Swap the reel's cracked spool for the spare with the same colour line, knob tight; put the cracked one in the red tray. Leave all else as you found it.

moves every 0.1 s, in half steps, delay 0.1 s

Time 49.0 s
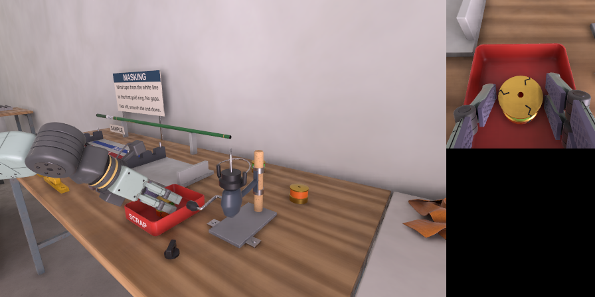C517 R460568383549567556575500434055e340533342

R500472500
R502456500e499468510
R504446502e505460514
R517446519e516466525
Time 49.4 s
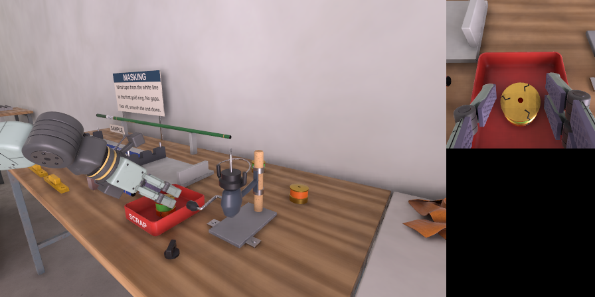C517 R461563383549567556575500434055e340529343

R541456545502502498500e540474541
R564472564502504496500e553482549
R577486579504504496500
R583494585504504496500
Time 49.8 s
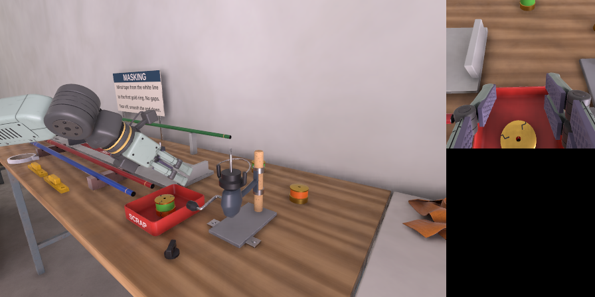C517 R469553392550566556574500433055e348523351

R587498586504506496500
R583496585504506496500e579496543
R583496585504504496500e582494539
R583494585506504496500e582498533
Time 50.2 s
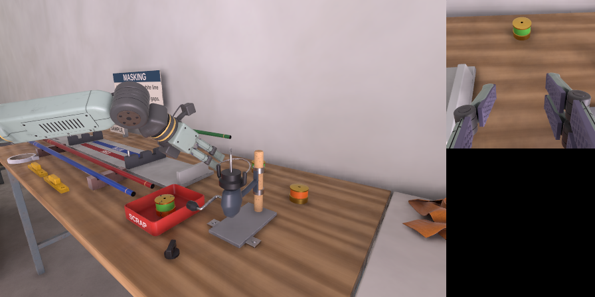C517 R490552412554563555571500430055e370522364

R585496588506506494500e586498530
R583498585
R583498585504504496500
R581500583506504496500
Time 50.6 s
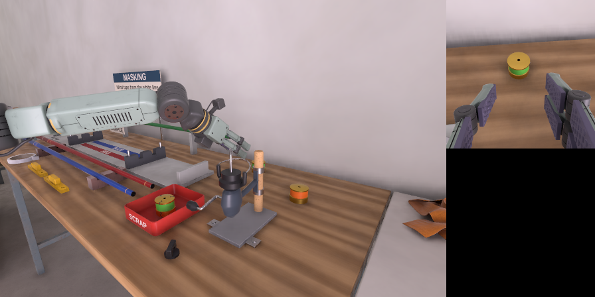C517 R507551429557561555569500428055e385521369

R571510577504504496500
R556526560504502496500
R530546534504502498500
R509542513
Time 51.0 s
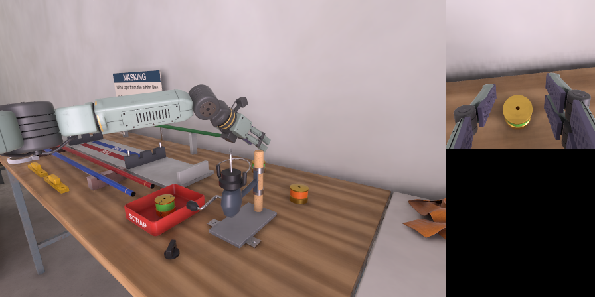C517 R523553444560558554567499426055e405522370

R502524504
hold
hold
hold
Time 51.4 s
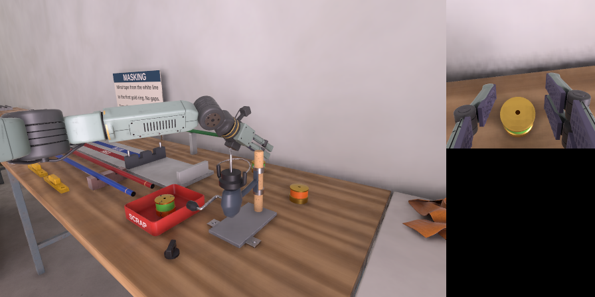C517 R525558446561558555567500425055e407525370

hold
R496516502500500500507
R492532501
R494542502
R498544500
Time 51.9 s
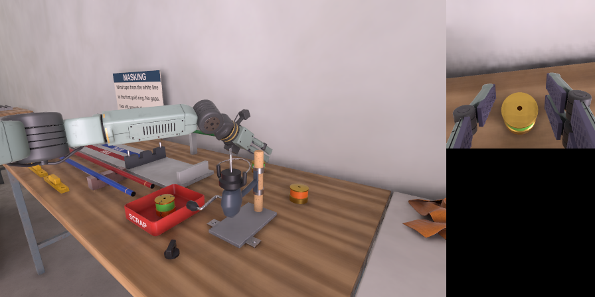C517 R524562446561558555567500425058e406527370

R500536500
R500526500
R500512500
R500504498
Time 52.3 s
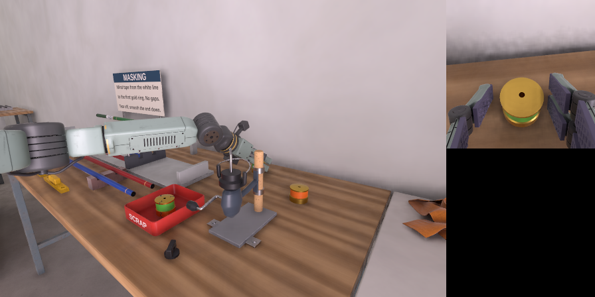C517 R523570446561557555567500425062e407531369

hold
hold
R500500500500500500475
hold
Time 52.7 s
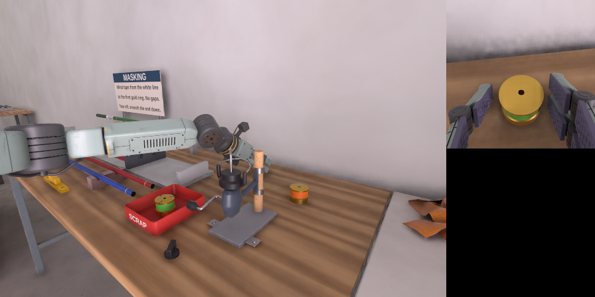C517 R523570446561557555567500425061e407531369

hold
hold
hold
hold
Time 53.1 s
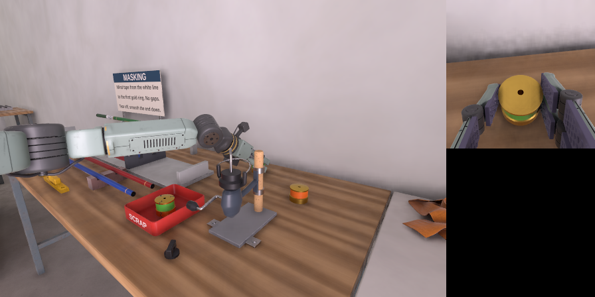C517 R523570446561557555567500425044e407531369

hold
hold
R500496500500500500504
R500476498
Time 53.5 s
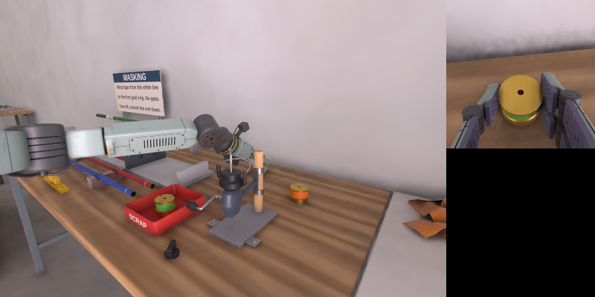C517 R523570446561557555567500425044e407531369

R497450490500502500500e488470505
R488432463500504500500e462462504
R480426433500506500500
R476432410500508500500
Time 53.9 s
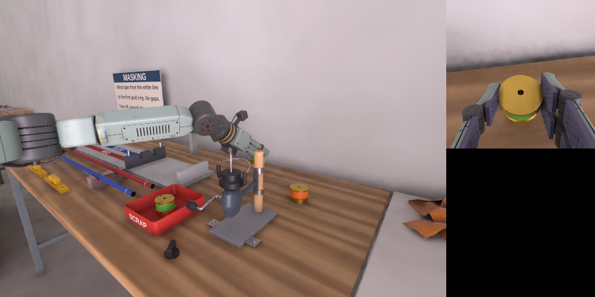C517 R522559440562557554565500424044e403526370

R474438400498510500500
R472442398498510500500
R471444396500510500500e442470490
R473444396500512500500
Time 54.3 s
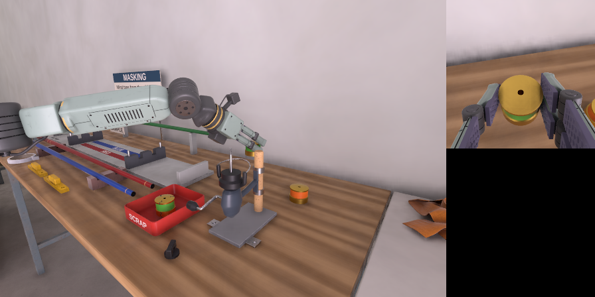C517 R514544416566557549559500419044e385519369

R473442394498512500500
R473444394498512502500
R473444396500512502500
R471442394500510500500
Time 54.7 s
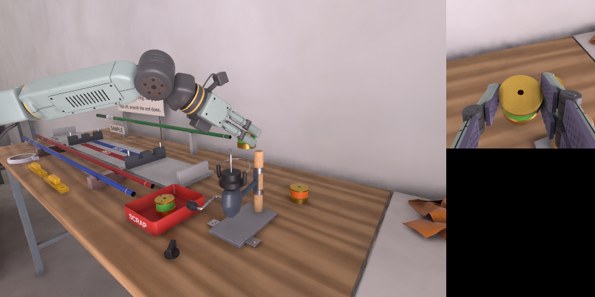C517 R508531393570557543552501415044e376513366

R471442396498510500500e469460488
R474444400498510500500
R474448402498508500500
R479476421500506500500
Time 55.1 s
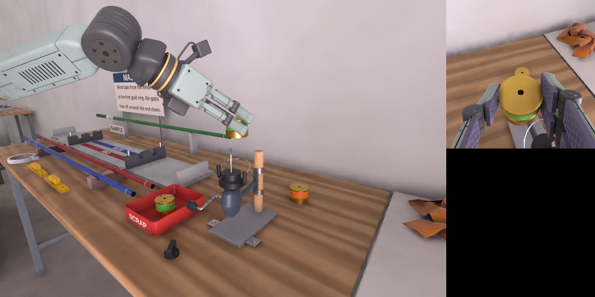C517 R502520373572557539547500412044e371507364

R486506443500506500500
R492524467
R497528490
R500518500
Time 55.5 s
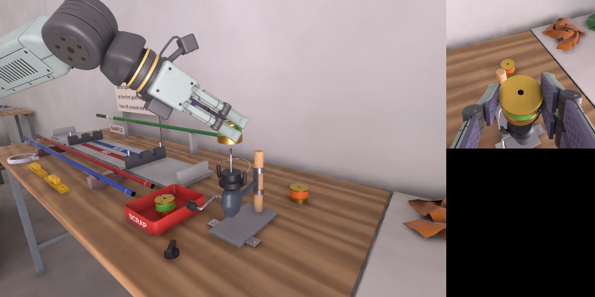C517 R499522363574557536544500410044e368507363

hold
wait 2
R500500500
R502502498
R502506498
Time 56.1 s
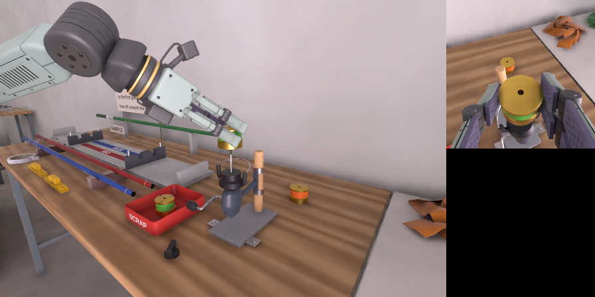C517 R499523363574557536544500410044e368508363

R500510500
R500512500
R500512500
R500510500
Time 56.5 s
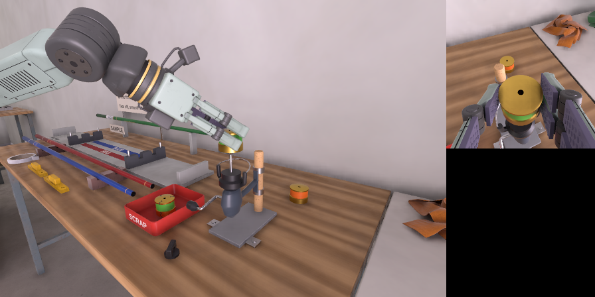C517 R499525363574557536544500410044e368509363

R498510500
R498510500
R500510500
R500512500
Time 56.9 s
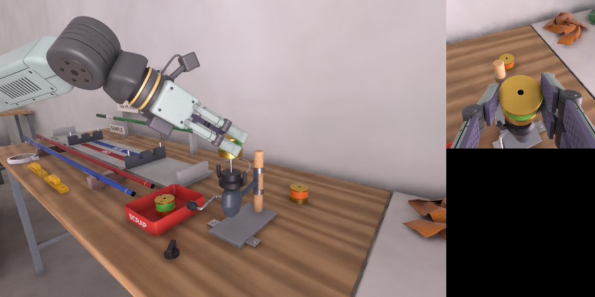C517 R499528362574557536544500410044e368511363

R500512500
R500510500
R500510500e500496498
R500512500e498500500
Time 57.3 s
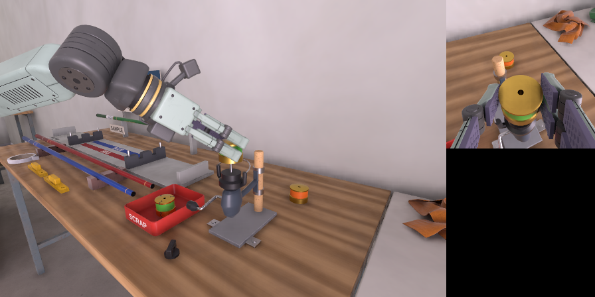C517 R499530363574557536544500410044e368512363

R500510500
R500510500
R500514500
R500512500
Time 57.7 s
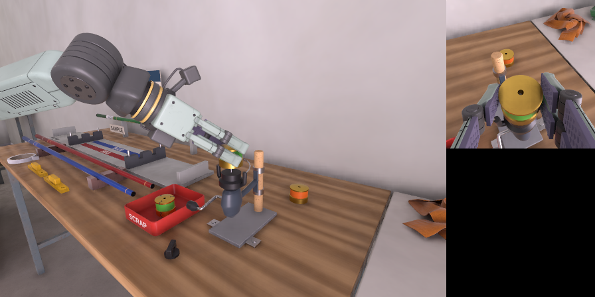C517 R499533363574557536544500410044e367514363

R500510500
R500510500
R500512498
R500508498
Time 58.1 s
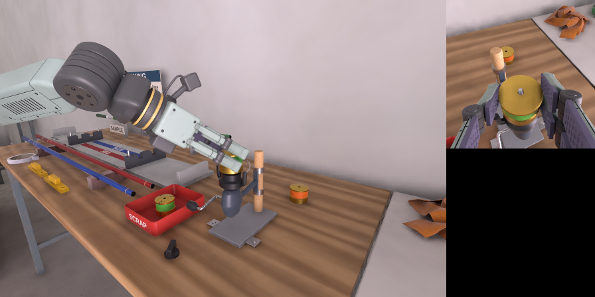C517 R499535363574557536544500410044e367515363

hold
hold
R500502500500500500512
hold
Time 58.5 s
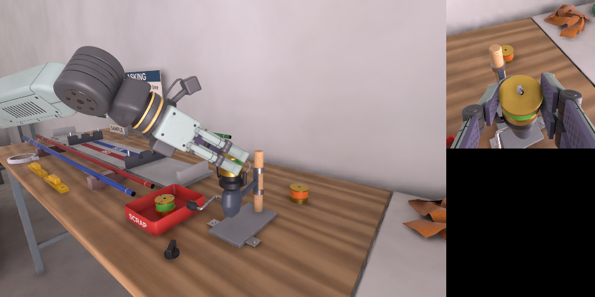C517 R499536362574557536544500410044e367516363

hold
hold
hold
hold
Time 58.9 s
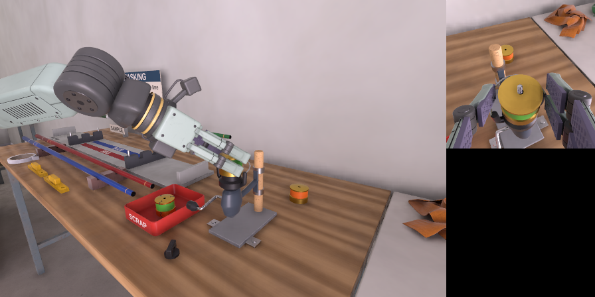C517 R499537362574557536544500410056e367516363

hold
R500498500
R500490500
R500474500
R498460500498498504500
R496452500496492508500
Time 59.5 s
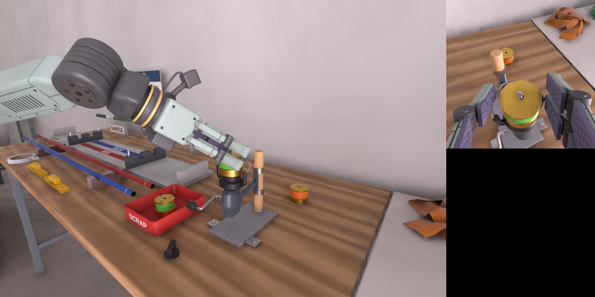C517 R499533362573557536544500410056e367514363

R482456493493482514500
R459470479487472521500e522414497
R444496472478464527500
R438524470474458532500
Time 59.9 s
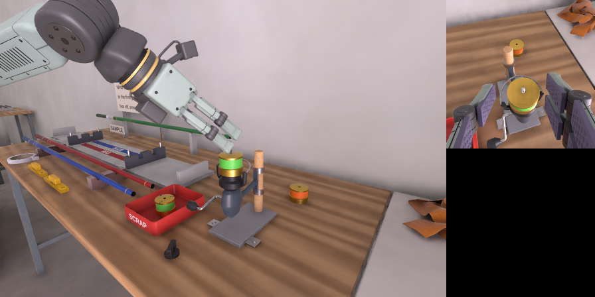C517 R493525360559569542558500419056e371500364

R444548472468454532500
R453562477464450530500
R457572479460448530500
R459576479458448525500
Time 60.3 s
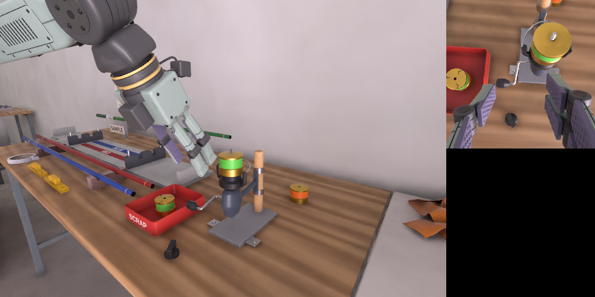C517 R481535354526589537583499444056e379489364

R463582478455448521500
R467586480453448515500
R475582484459456509500
R485568491472470506500
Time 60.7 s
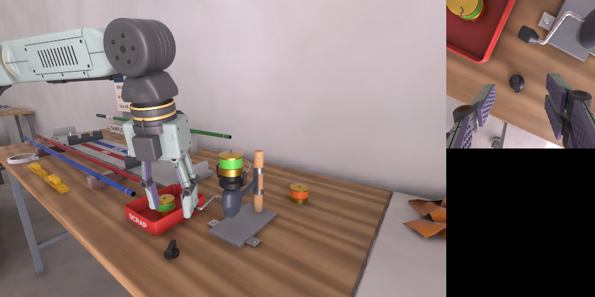C517 R473554350502599510598500481056e384495367

R494544496484484503500
R500518498
R500504500
hold
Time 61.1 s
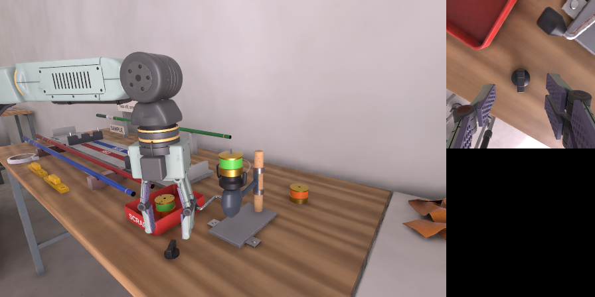C517 R472562349500600500600500491056e383502368

hold
R500520500500498500469
R500540500500496500500
R500542500e500526504
R500532500e502522502
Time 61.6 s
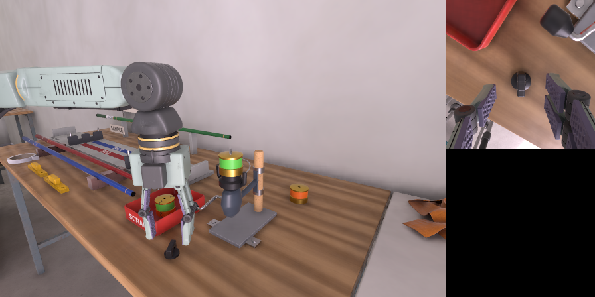C517 R472566349500600500600500493052e383504368

R500516500
hold
hold
hold
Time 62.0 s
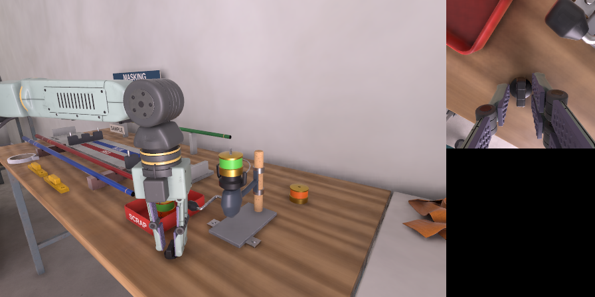C517 R472570349500600500600500493025e383507368

R500500500500500500483
hold
hold
hold
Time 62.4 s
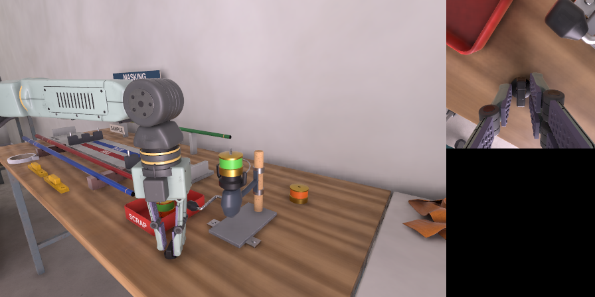C517 R472570349500600500600500493016e383507368

hold
hold
R500498500500498500500
R500480500500496500497
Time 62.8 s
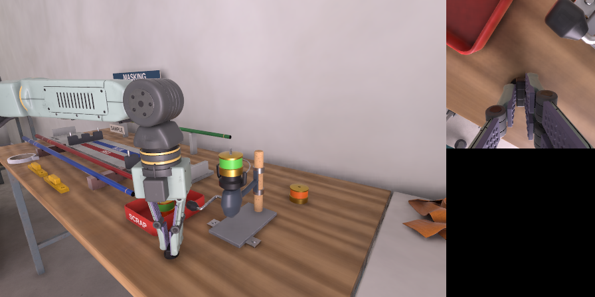C517 R472570349500600500600500493010e383507368

R502456500500490500500
R512430505500478500500
R521412511500466500500
R531404518500456500500
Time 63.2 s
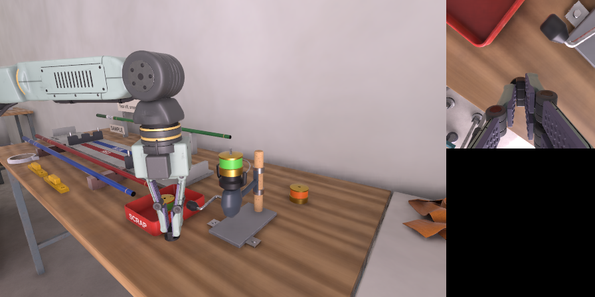C517 R474556350500600500600500509009e385499368

R539402520500450500500
R545404523500448500500
R549408525500446500500e549448491
R552410527500446500500
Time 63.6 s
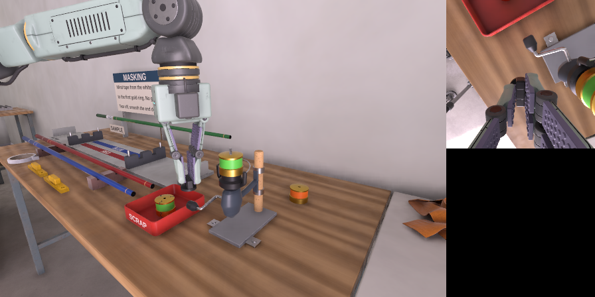C517 R482537354500600500591500542009e392488366

R556414530500448500500
R556426530500456500500
R552448529500464500500
R541484523500472500500
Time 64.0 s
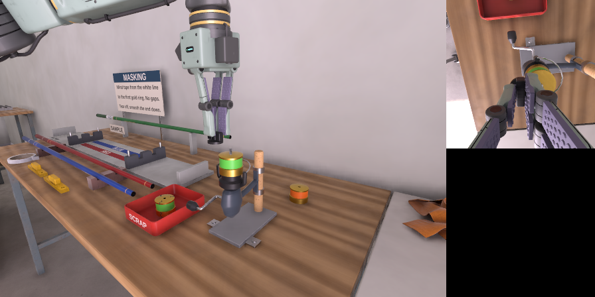C517 R495519360500600500569501572009e405477363

R529516516502480498500
R515530509502490498500
R504528504500494500500
R500516500
